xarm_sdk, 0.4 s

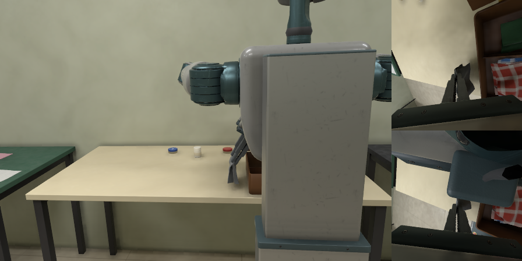R 399 170 129, 7 52 -85, 2 -85 -52, 5. L 488 172 128, -8 53 -85, -2 -85 -53, 6. Base. Camera -783 168 535, 97 13 -23, 13 -99 -4
right.set_servo_cartesian([399.4, 170.2, 129.4, -148.3, -4.2, -1.1])
right.set_gripper_position(34)
left.set_servo_cartesian([488.2, 171.8, 127.9, -148.2, 4.7, 1.4])
left.set_gripper_position(38)
base.move(0.0, 0.0, 0.0)

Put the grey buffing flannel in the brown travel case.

right.set_servo_cartesian([399.1, 126.2, 124.0, -144.6, -4.0, -1.4])
right.set_gripper_position(30)
left.set_servo_cartesian([487.7, 126.4, 123.8, -144.4, 4.2, 1.4])
left.set_gripper_position(33)
base.move(0.0, -0.1, 0.0)
